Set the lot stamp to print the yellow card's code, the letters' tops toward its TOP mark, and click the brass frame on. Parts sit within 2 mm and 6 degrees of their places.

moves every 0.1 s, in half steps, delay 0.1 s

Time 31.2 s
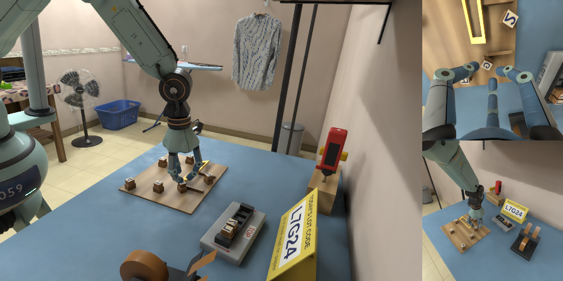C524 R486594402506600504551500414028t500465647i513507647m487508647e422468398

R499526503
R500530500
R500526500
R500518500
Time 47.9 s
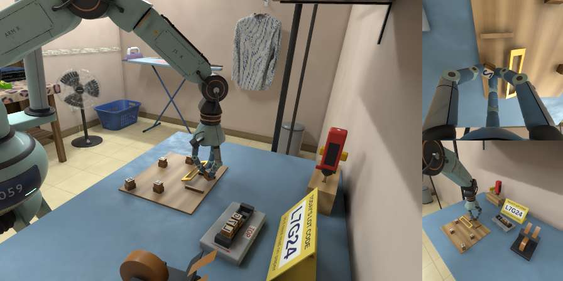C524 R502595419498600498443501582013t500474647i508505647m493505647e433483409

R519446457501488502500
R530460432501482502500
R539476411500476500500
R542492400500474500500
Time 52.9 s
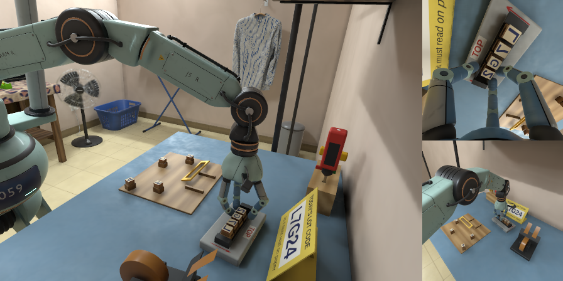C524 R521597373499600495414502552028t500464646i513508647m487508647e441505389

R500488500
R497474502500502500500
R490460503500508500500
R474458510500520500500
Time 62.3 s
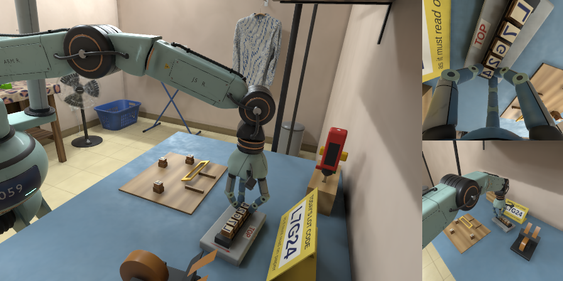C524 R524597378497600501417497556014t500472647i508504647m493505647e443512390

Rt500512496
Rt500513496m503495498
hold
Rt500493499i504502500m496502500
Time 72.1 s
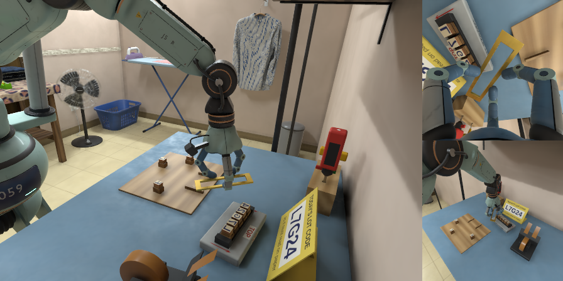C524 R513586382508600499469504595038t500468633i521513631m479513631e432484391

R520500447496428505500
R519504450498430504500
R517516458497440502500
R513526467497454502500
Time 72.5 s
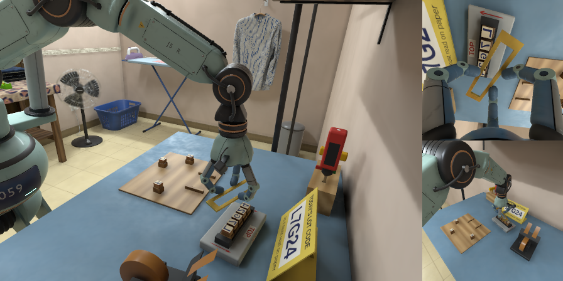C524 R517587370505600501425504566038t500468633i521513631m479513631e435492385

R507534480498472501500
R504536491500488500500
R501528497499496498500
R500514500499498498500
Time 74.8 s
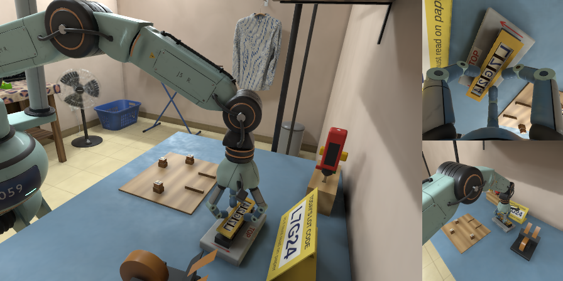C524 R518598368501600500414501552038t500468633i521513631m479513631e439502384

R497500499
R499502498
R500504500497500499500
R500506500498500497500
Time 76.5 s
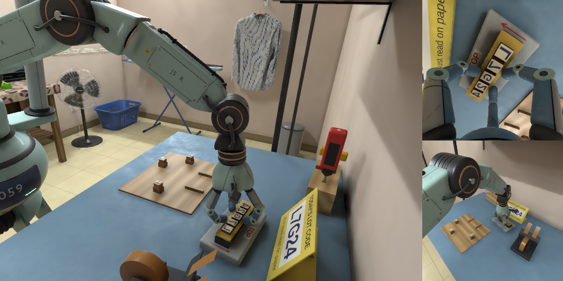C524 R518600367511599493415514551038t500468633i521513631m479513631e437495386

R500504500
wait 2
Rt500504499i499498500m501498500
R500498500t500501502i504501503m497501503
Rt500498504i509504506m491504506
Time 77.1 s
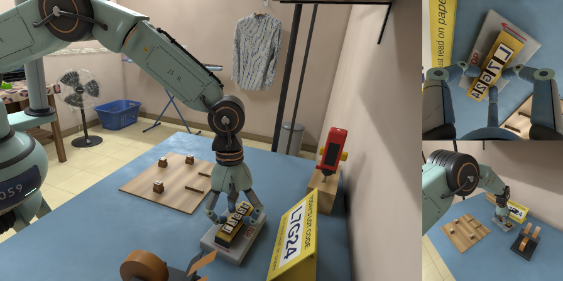C524 R518601367512599492415515551038t500468633i521513632m479514631e437495386

R500498500t500496504i511505506m489505506
R500498500t500495502i510505505m490504505
R502498499i505502502m495502502
R503492498503498505500i501501501
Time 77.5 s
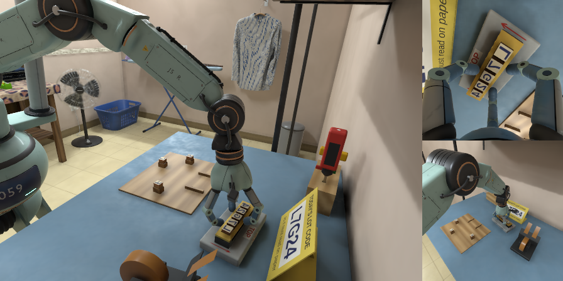C524 R518600367512599492415515551057t500465637i532519638m468518638e437495386

R503488498507498512500t500500501
R505486497512498516500
R504486495512498516500
R501490497507498512500t500499501
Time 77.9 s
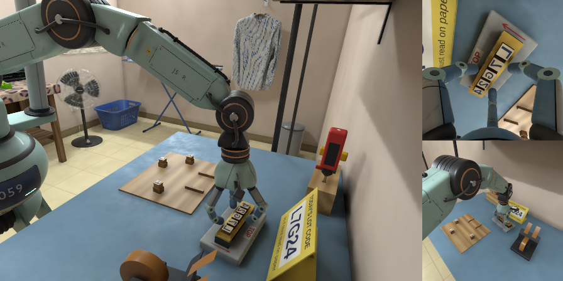C524 R519597367503600499414504551058t500464638i532519639m467518638e439502384

hold
hold
hold
R500502500t500509495i490494494m510494494
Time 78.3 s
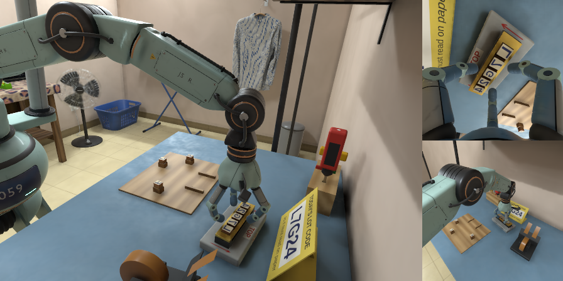C524 R519597367500600500413500550058t500463639i532519639m467518638e439504384

R500504500t500506498i497498499m503498499
Ri495497498m506497498
R500504500t500503498i500499497m501500498
R500504500t500505496i495497496m501500496
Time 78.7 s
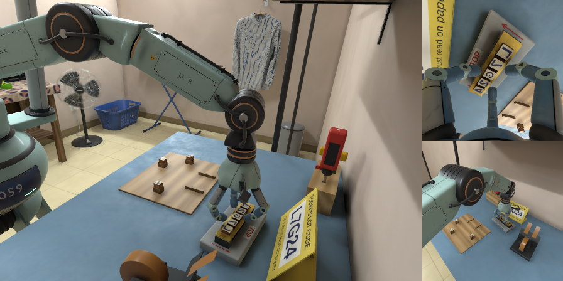C524 R519597367500600500413500550045t500470636i526515636m474515635e440504384

R500506500500502500500i500500497m500500497
R500510500t500499499i497498499m504498499
R500514500t500498500
R500516500t500502499i498499499m501499499
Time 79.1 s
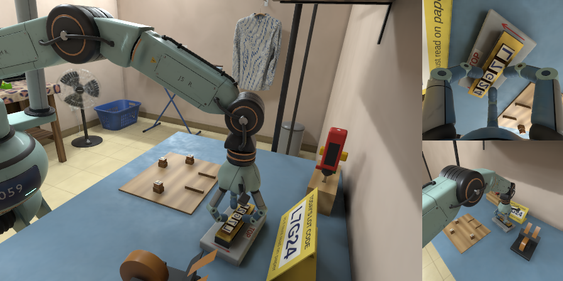C524 R519599367500600500414500551039t500472633i523513633m476514633e440505384

R500516500t500506498i496498498m502499498
R500522500t500506498i495498498m503498498
R500524500i496498499
R500526500
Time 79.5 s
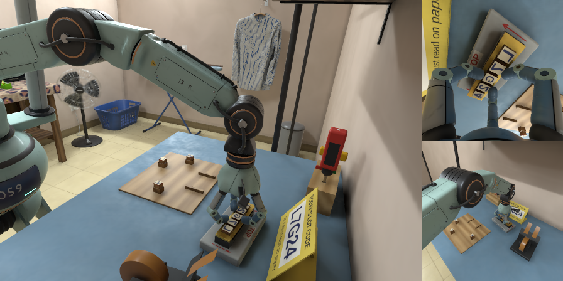C524 R519600367501600500414500551033t500476630i521513630m478513630e440506384

R498526501
R498520501m501499501
R498514501
R498508501
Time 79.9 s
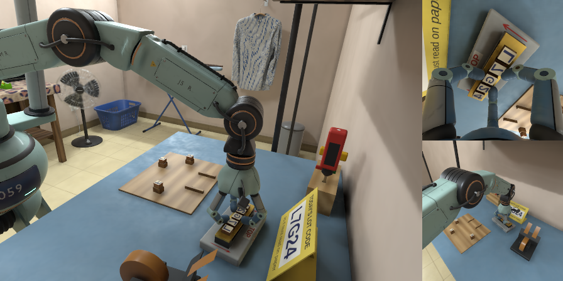C524 R519601367500600500414500551032t500476630i520512629m478513630e440506384

R498502501
hold
Rm501499500
hold
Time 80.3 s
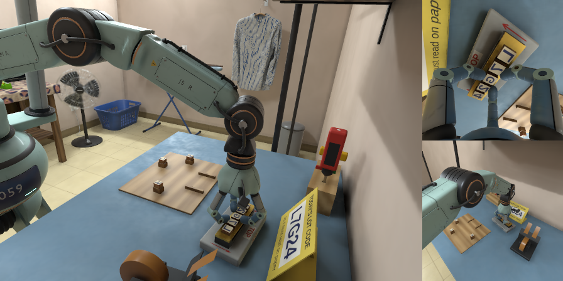C524 R519600367500600500414500551030t500478630i519511630m479512630e440506384

Rt500500501i500500501m500500501
Rt500502501i501500501m499500501
R500500500t500497507i505503506m495503506
R500496500t500485514i514508513m488507512
R500492500t500476515i518510514m485509513
R498494501t500475511i517510511m481511512
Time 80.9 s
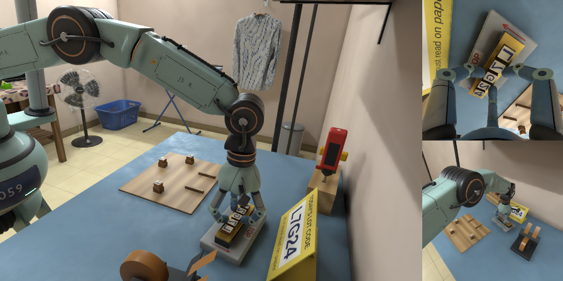C524 R519598367501600500414500551047t500468642i526515639m472516639e440505384

R498490501t500484504i521512509m481510509
R498478501t500495500i522512506m485508505
R500462500i513508503m497502501
R500448500t500499500i500500499m503499499
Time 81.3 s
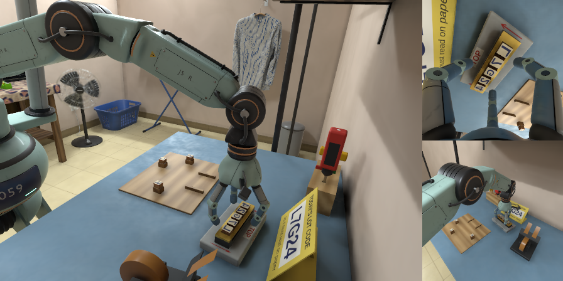C524 R519593367500600500414500551087t500453646i547527648m455526648e439502384

R498446501i495497499
R500446500i495497499
R499452498
R500458500
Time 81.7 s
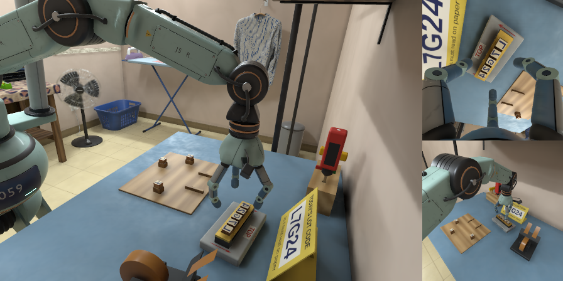C524 R519581367500600500414500551081t500452647i542524647m458525647e437496384

R500468500
R500476500
R500486500
R500494500
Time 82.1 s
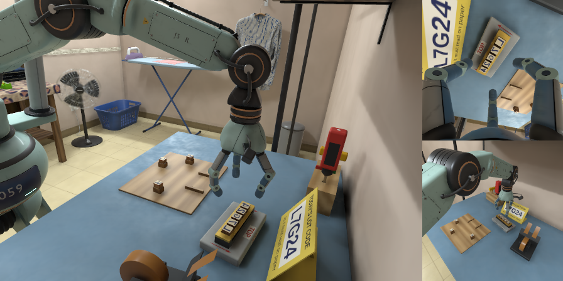C524 R519576367500600500414500551081t500452647i542524647m458525647e436494385

hold
R500500500
hold
hold
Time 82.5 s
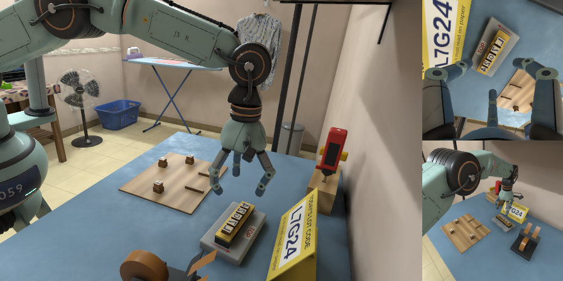C524 R519575367500600500414500551081t500452647i542524647m458525647e436494385

hold
hold
hold
hold
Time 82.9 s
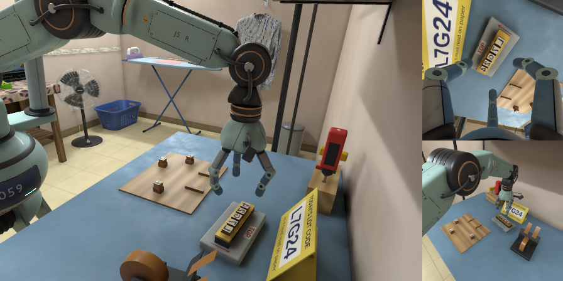C524 R519575367500600500414500551081t500452647i542524647m458525647e436494385

done
